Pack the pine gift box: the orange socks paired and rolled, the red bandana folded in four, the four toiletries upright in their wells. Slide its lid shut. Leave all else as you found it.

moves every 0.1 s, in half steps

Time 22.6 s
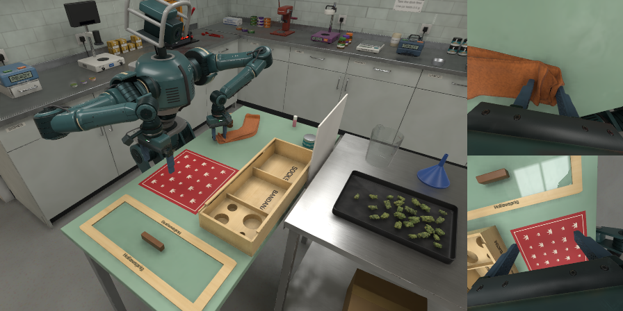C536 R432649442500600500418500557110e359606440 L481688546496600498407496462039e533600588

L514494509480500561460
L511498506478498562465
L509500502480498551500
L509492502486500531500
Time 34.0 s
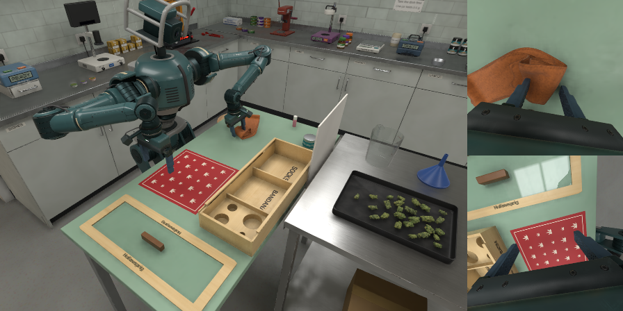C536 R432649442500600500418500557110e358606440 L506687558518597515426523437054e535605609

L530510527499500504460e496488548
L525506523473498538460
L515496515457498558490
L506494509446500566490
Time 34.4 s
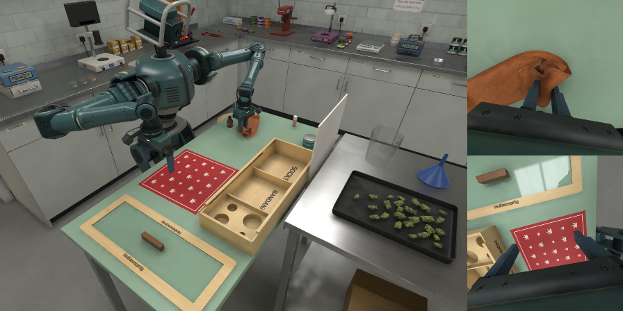C536 R432649442500600500418500557110e358606440 L510686562489599492425486435025e530606632

L507496507445500569490e431560641
L507498507460498545490
L505500503481498518493
L505490503495492505494
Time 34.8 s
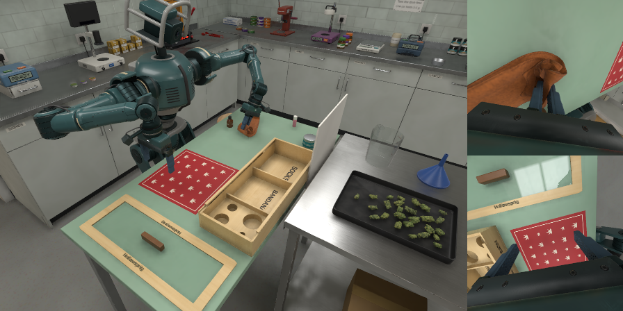C536 R432649442500600500418500557110e358606440 L512685564464588469434453442010e519614651

L509478506497482505495
L519462512496472503495
R500500500 L524452518496464503495
L524462526496456503500
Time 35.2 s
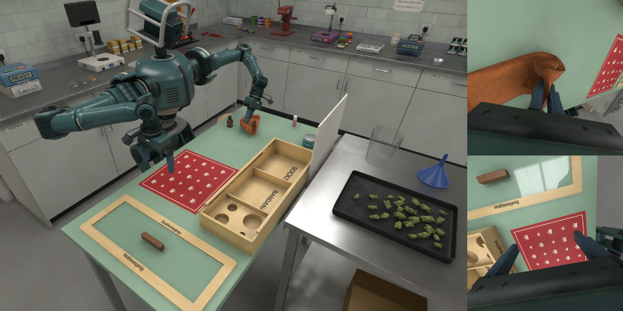C536 R432649442500600500418500557110e359606440 L516677567471586459450450430009e512615659

L523482534496450503500
L520506539496452503500
L514524538498458500500
L509530533500466500500
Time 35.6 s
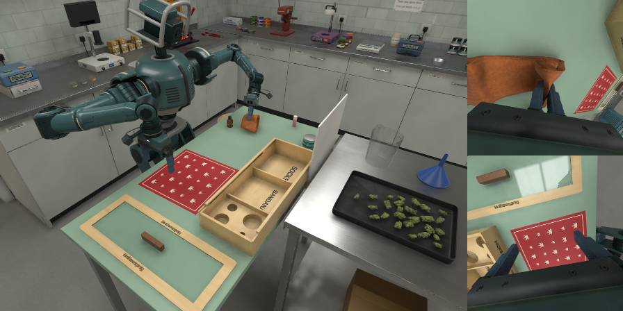C536 R432649442500600500418500557110e359606440 L520679576486585450476448418009e498618669

L505524525500474500500
L503514514500486500500
L501506504
hold
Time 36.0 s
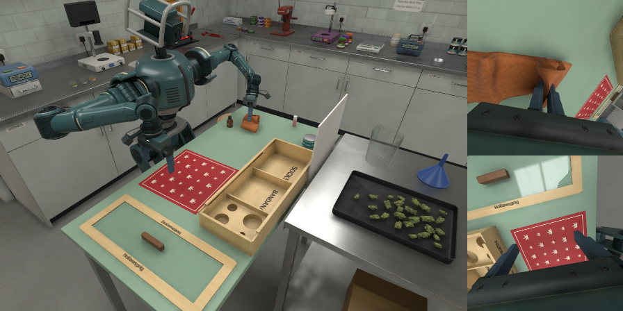C536 R432649442500600500418500557110e359606440 L520681578490585449484448416009e493618672

hold
hold
L503492504506498501540
L504482509514498499540
L505478515520500496540
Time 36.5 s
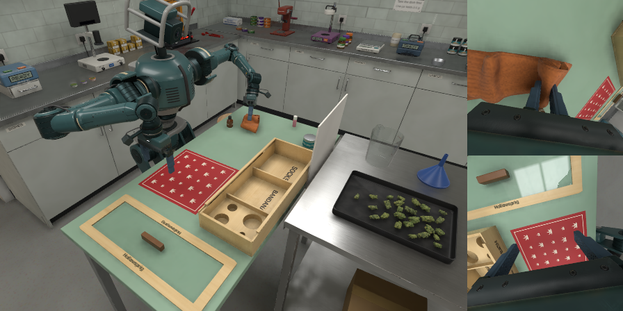C536 R432649442500600500418500557110e359606440 L520679579491588453484452414022e494618672

L504476518524500495540
L503472514529500494537
L501466506531502494500
L499470496531500494500
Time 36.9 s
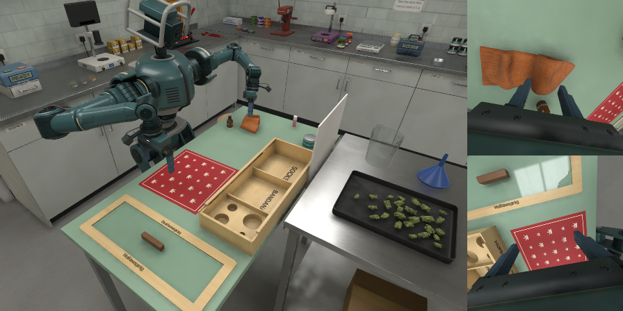C536 R432649442500600500418500557110e359606440 L521673582494596472482471406058e500617668

L497476484529500494500
L491484465529500494500
L486490450531500494500e594466399
L486498452524500495500
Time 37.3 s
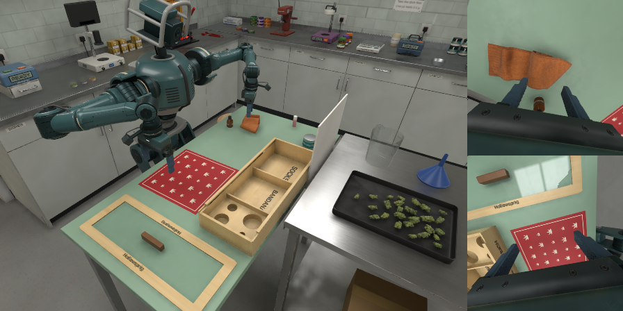C536 R432649442500600500418500557110e359606440 L519669575499600494482494402068e518612653

L489502466514500497500
L493502485
L497500496
hold
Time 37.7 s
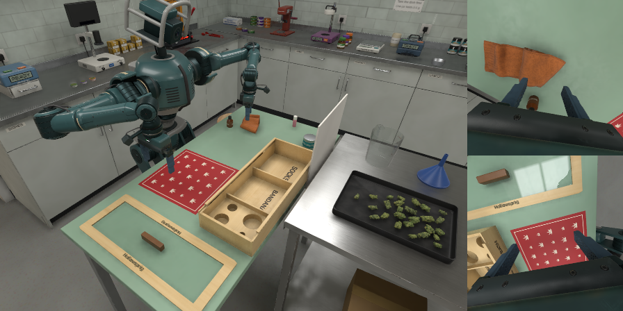C536 R432649442500600500418500557110e359606440 L518669570500600500482500402068e524609645

hold
L502514498506502499500
L502530498514502497500
L501546496522500496500
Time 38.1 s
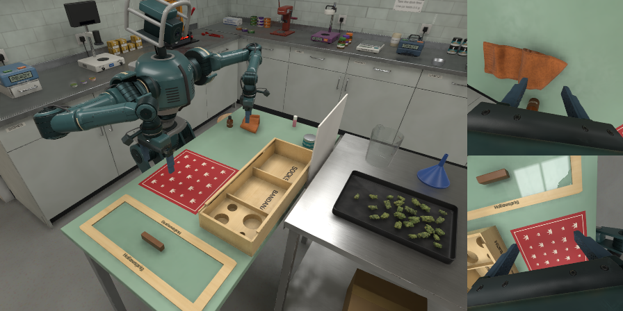C536 R432649442500600500418500557110e358606440 L518674570501600507481508402068e526610641

L501556496525500493500
L501558496519502494500
L500552498512502498500
L500540500
